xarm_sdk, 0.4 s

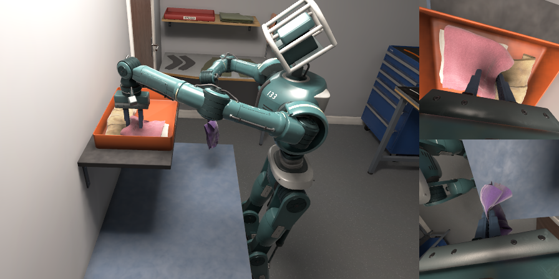R 309 -189 301, -21 1 -98, 98 0 -21, 3. L 614 130 448, 0 2 -100, 100 1 0, 34. Base. Camera 389 1068 1028, -4 -83 -56, -100 1 6
right.set_servo_cartesian([309.0, -188.7, 301.3, -168.1, -0.3, 89.9])
right.set_gripper_position(25)
left.set_servo_cartesian([613.9, 130.3, 448.0, 180.0, -0.9, 90.6])
left.set_gripper_position(265)
base.move(0.0, 0.0, 0.0)

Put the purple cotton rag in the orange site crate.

right.set_servo_cartesian([309.0, -188.7, 301.4, -168.1, -0.3, 89.9])
right.set_gripper_position(12)
left.set_servo_cartesian([619.3, 130.3, 448.8, 178.4, -0.9, 90.6])
left.set_gripper_position(276)
